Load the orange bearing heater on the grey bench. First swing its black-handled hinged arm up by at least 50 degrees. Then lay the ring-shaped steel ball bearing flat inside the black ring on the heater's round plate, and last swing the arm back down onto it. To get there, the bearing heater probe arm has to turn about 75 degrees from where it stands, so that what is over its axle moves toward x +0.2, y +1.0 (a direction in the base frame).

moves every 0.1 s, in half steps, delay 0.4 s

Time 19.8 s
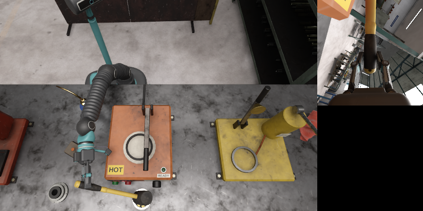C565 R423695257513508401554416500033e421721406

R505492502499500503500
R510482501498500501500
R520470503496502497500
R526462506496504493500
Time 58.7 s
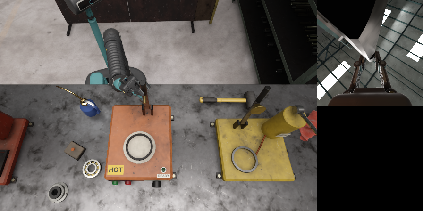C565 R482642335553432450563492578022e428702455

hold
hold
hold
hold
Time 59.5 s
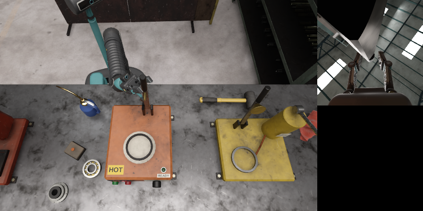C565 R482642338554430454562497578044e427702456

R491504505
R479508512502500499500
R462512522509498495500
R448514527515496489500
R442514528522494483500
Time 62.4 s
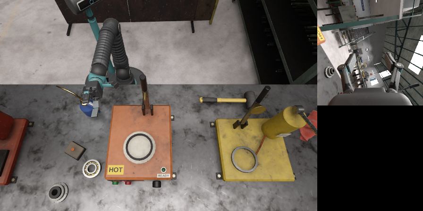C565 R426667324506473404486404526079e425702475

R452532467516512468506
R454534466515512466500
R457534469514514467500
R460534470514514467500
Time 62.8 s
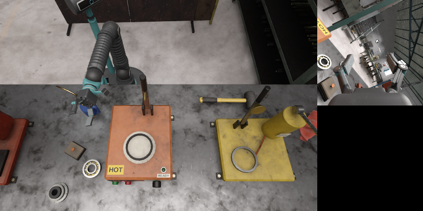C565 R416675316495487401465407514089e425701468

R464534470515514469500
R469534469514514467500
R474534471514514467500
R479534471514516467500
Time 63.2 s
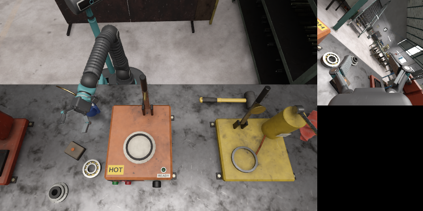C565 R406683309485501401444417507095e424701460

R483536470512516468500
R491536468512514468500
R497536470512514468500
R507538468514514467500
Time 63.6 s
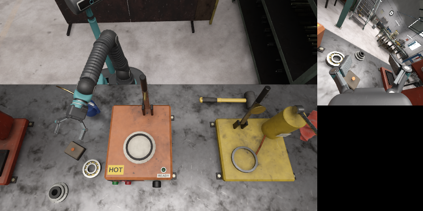C565 R399691302476518405425435506095e423703449

R514538467514514467500
R523540467514514467500
R528542468514514467500
R533546470515514469500
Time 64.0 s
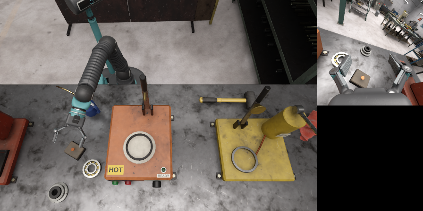C565 R397699295472533410412454510095e422705439

R536550470515514469500
R538556474516516471500
R539560476516516471500
R536562478513514474500
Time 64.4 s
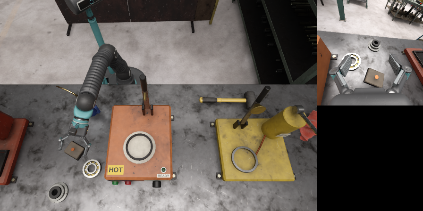C565 R401706289473547416405473516095e423708430

R527560483512510480500
R517548490508506489500
R506532494
R501514497
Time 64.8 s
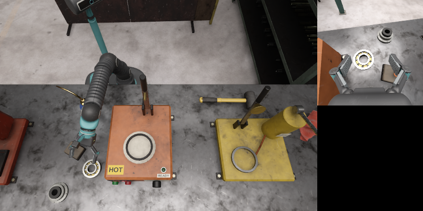C565 R409718283476562425403492525095e424713418

hold
hold
hold
hold
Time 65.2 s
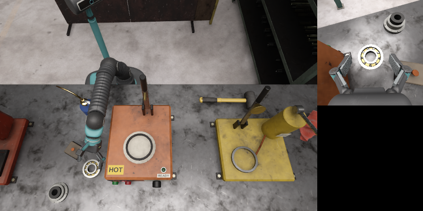C565 R413729280478568430405499530095e425716414

hold
R500498500
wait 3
R500508500
R497518499
R495532496
R494542494
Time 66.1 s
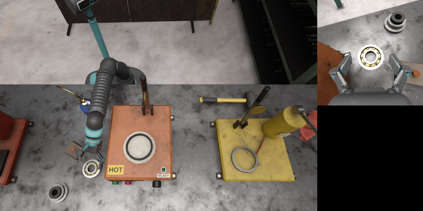C565 R413729280478568430404499530095e425716414

R493540488
R493530483
R495520482
R496512484
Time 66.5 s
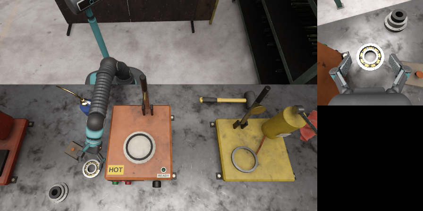C565 R413734279478568430404499530095e425715415

R497504490
hold
hold
R500500500499500498460
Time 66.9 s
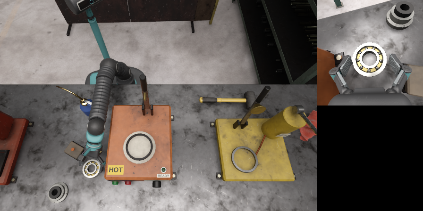C565 R411740277478568430404499530095e425716412

R500500500501500497460
R500500500502500499460
hold
R498500501498502501460
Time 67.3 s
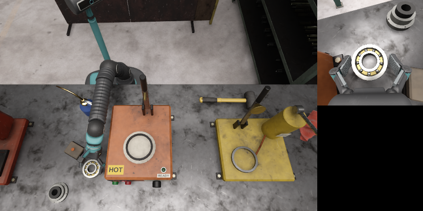C565 R411740275478568430404499530095e424717411

R498500501498502501490
R500500500501500502490
R500500500501500502490
hold
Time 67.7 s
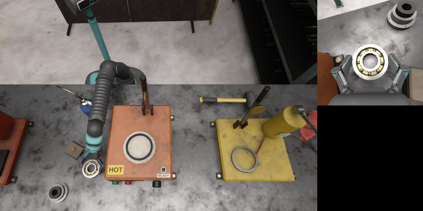C565 R411740275479568430404500530091e424718411

hold
hold
hold
R501488502
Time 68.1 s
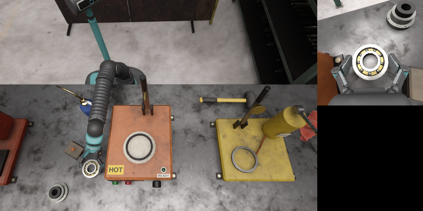C565 R411740275478568430405500530091e424717411

R500474504
R499448510500496500500
R495426519499492498500
R492406534497488499500
R493396545498484501500
R508396551498480501500
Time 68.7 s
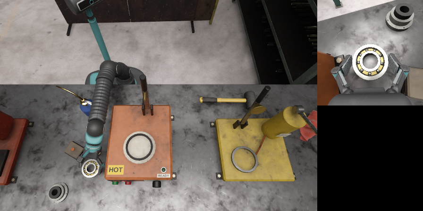C565 R411737276478568431405500530091e424718411

R528406549500478500500
R551414545500478500500
R567430538500478500500
R588448526500478500500
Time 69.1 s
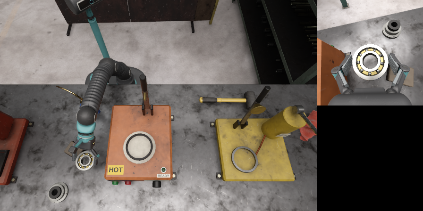C565 R410718283485568428402500520091e423716413

R601460516498476501500
R611476506498474501500
R614484502497474499500
R616490501499474498500
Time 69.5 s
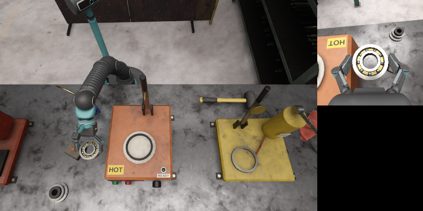C565 R422702292497568427400500504091e424715416

R612492503497474499500
R604500506497476499500
R594502509499478498500
R580508508502480499500
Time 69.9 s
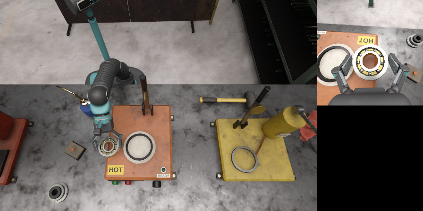C565 R445697293510567427401500486091e430716413

R564514508503484501500
R542514509503490501500
R520514507503494501500
R506508503
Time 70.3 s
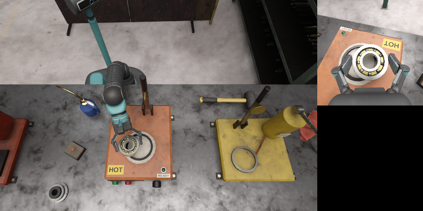C565 R466698294523567429405500469091e436719410

R502500503
hold
hold
R499502503
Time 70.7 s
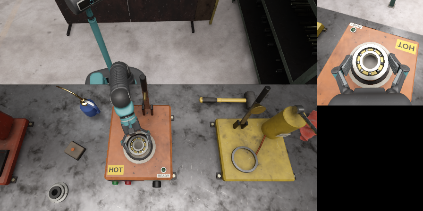C565 R474701295527568432407500462091e439719410

R499508503
R499510503
R498512501
R499510503
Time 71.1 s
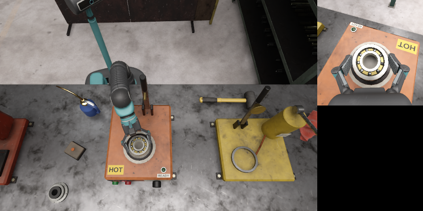C565 R474702295527568432407500462091e439719411

R499506503
R499502503
R498500501500500500510
hold
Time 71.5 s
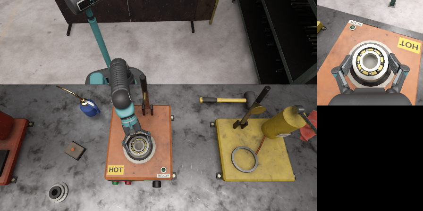C565 R474705295527568432407500462091e438717414

hold
hold
hold
hold
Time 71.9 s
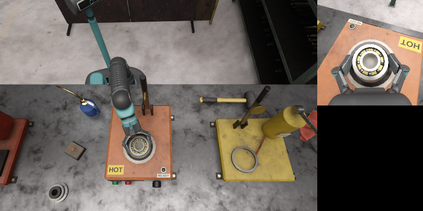C565 R474706295528568432407500462091e438716415

hold
hold
R500502500
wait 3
R501488502
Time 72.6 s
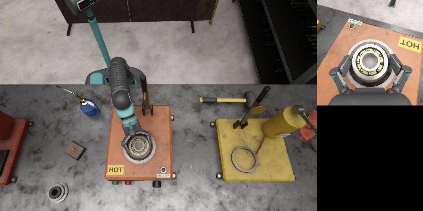C565 R474706295527568432407500462096e438716415

R497474504497500502500
R492458507491498508500
R486444512486494515500
R483440514480492521500
R479444516475492525500
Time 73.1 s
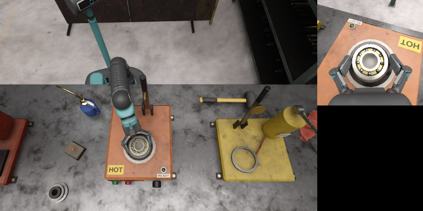C565 R474705296527568432407500462096e438716414

R479448519475492528500
R480454518475492528500
R481460520475492528500
R483462523475492528500
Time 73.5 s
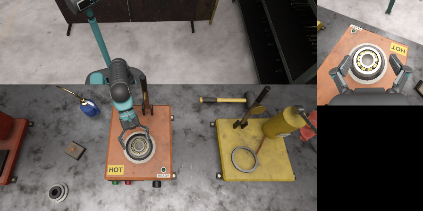C565 R472695298524564427409487460096e438716414

R484466525477492529500
R486468524477492529497
R486470524477492529500
R487470526476490530490
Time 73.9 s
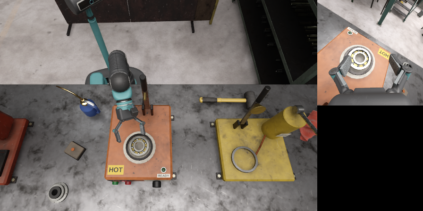C565 R467685301516553417417461459096e437711425

R490474524477490529500
R491474526476490527485
R493474525476490527500
R491474526476490530493
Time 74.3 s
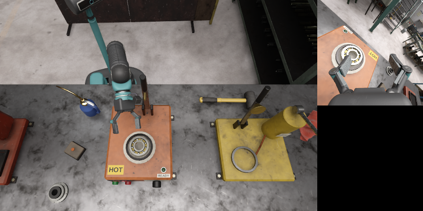C565 R464678307512541409431438463096e434706437

R495476524476492530500
R497476527476492527492
R500478528475490525500
R497478527474490526492
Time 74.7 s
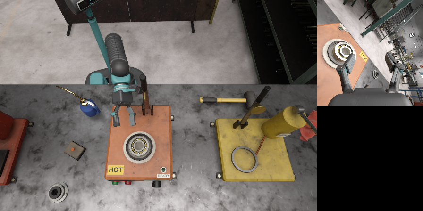C565 R462672312512527404449419471079e430703448

R497480527474492526500
R500480528474492526492
R501478530474494526500
R501478530473494525492
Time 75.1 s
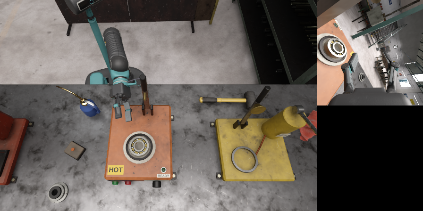C565 R461667317514512402469406484066e427702458

R502480531472494523500
R502482529470494524500
R504482528471496526500
R504484528473498525500
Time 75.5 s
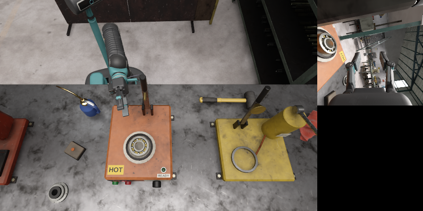C565 R461663323519495402489401503052e425701466

R504482528470498524500
R505482525470500524500
R507484521470500524500
R508484523470500524500
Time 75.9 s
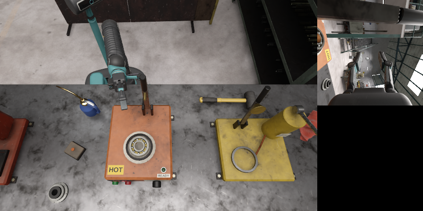C565 R462659330525479406506403524045e423701473

R508484523470502524500
R509484520470502524500
R510486517469504522500
R511488515469504522500
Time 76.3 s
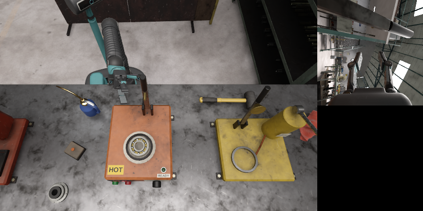C565 R463655335531464412523413544045e422702476

R512486514469504522500
R512486509470504524500
R514488508469506522500
R514488508468506520500
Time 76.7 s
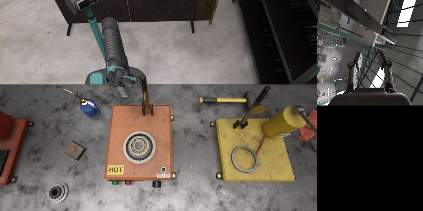C565 R465652339537451421538430561045e422702477

R517490506470506519500
R521488504468506520500
R526486501468506520500
R534486495469506518500
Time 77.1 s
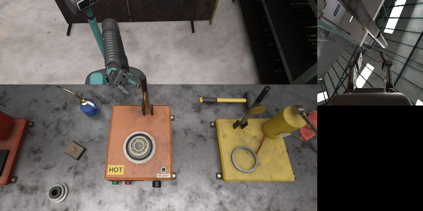C565 R467649342543441432550453573045e423702474

R543482487472504516500
R546482476479504512500
R538484478487502505500
R528488484
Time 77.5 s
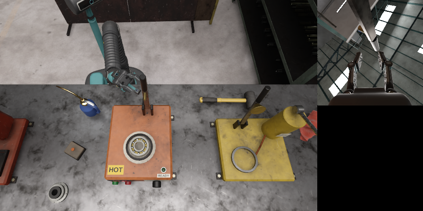C565 R472646343550433444559479578045e424701469

R514494492
hold
hold
R498500501500500500460
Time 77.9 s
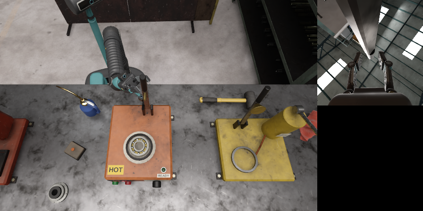C565 R481643339554430454562497578045e427702458

R498500501500500500460
R500500500500500500460
hold
R500500500500500500463
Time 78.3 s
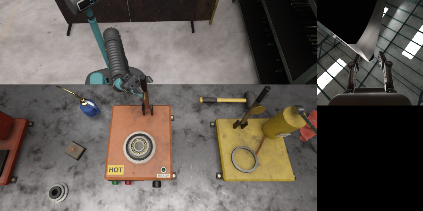C565 R482642338554429454562497578045e427702456

hold
hold
hold
hold
